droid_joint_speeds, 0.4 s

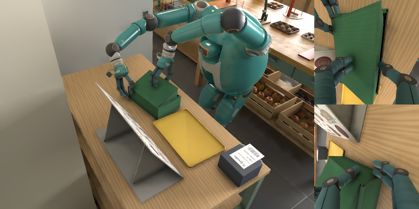R joints 99 32 -86 40 -37 64 -98, 644 6 52, -2 70 -72, 36 -66 -65, 29, tips 0 -24 145, 12 22 147, -12 22 147. L joints 140 45 -119 106 -76 55 -89, 494 71 106, 28 6 -96, -94 -19 -28, 57, tips 0 35 145, 12 -39 147, -12 -39 147. Torso joints 454. Base. Camera 1040 992 888, -38 -66 -65, -87 48 2

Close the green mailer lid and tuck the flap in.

[0.00, 0.00, 0.00, 0.01, 0.00, -0.01, 0.00, 0.78, 0.000, 0.000, 0.000, 0.000, 0.000, 0.000, 0.000, 0.000, 0.000, -0.35, 0.00, 0.25, -0.51, 0.65, 0.40, -0.70, 0.60, 0.000, 0.003, 0.001, 0.000, 0.000, 0.000, 0.000, 0.000, 0.000, 0.000, 0.000, 0.000, 0.000]
